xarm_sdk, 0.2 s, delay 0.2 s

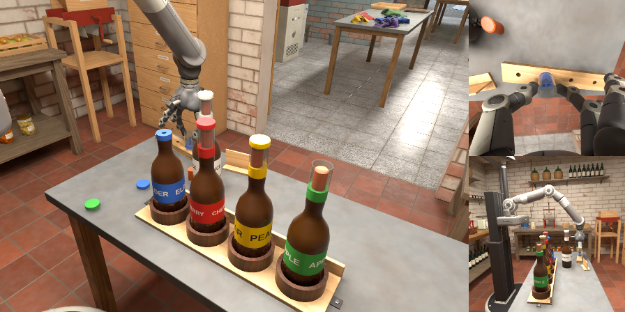R 710 59 79, 0 6 -100, -1 100 6, 30, tips 0 -27 174, 30 111 168, 0 26 177, -30 110 168. Camera -15 -685 612, 68 51 -52, 61 -79 3
arm.set_servo_cartesian([710.0, 58.9, 79.4, 176.4, 0.3, -179.6])
arm.set_gripper_position(168)
arm.move_thumb(0.0, -27.4, 174.2)
arm.move_index(30.3, 110.7, 167.9)
arm.move_middle(0.0, 26.1, 176.7)
arm.move_ring(-30.3, 110.3, 168.2)

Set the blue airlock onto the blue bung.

arm.set_servo_cartesian([698.3, 54.9, 117.9, 176.4, 0.3, -179.6])
arm.set_gripper_position(85)
arm.move_thumb(0.0, 2.2, 161.0)
arm.move_index(30.3, 97.9, 174.7)
arm.move_middle(0.0, -21.0, 151.8)
arm.move_ring(-30.3, 98.5, 175.1)
